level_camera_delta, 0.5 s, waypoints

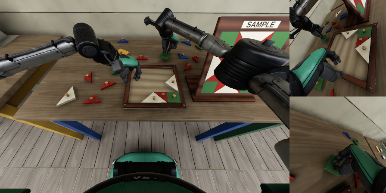R 133 354 567, 1 100 0, 63 0 78, 4, tips 15 35 125, 24 52 126, 7 56 125, -10 41 61, -21 39 56. L -58 321 301, -1 100 -2, -75 -2 -67, 29, tips 15 -25 124, 24 -68 125, 6 -69 125, -10 -40 66, -21 -39 60. Base. Head 0 44. Camera 403, 0 84 55, 100 0 0

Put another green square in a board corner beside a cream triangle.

R499468408499447500496t501508498i499497499m500496498r500502497l499502497 L351501549502512498501t500501500i500500500m500499500r500500500l500500500 B500500500
